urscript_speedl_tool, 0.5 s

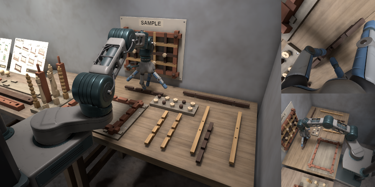R 16 556 1103, -1 100 0, 45 1 89, 22, tips 0 -20 157, 124 0 138, 0 21 157, -124 0 138. Base. Camera 1410, -1 48 87, 100 3 0

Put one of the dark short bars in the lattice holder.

speedl(in_tool([-0.002, 0.000, 0.035, 0.00, -0.02, 0.00]), a=5)
rq_move(219)
set_thumb([0.000, 0.000, 0.000])
set_index([0.000, 0.000, 0.000])
set_middle([0.000, 0.000, 0.000])
set_ring([0.000, 0.000, 0.000])
set_base([0.000, 0.000, 0.000])
